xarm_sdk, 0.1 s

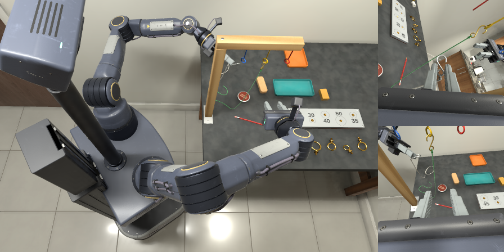R 512 -231 356, 48 70 -53, 83 -56 1, 34. L 557 38 284, 24 -95 -21, -56 -32 76, 13. Base. Camera 14 -424 1103, 26 35 -90, 82 -56 2
right.set_servo_cartesian([512.2, -230.9, 356.5, 179.1, -57.9, 56.6])
right.set_gripper_position(266)
left.set_servo_cartesian([557.4, 37.7, 283.6, 105.6, -37.5, 4.7])
left.set_gripper_position(103)
base.move(0.0, 0.0, 0.0)

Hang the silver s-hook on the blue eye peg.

right.set_servo_cartesian([512.3, -230.9, 356.2, 179.2, -57.9, 56.5])
left.set_servo_cartesian([529.7, 15.3, 315.3, 96.0, -36.9, 5.0])
left.set_gripper_position(0)
base.move(-0.1, -0.1, 0.0)
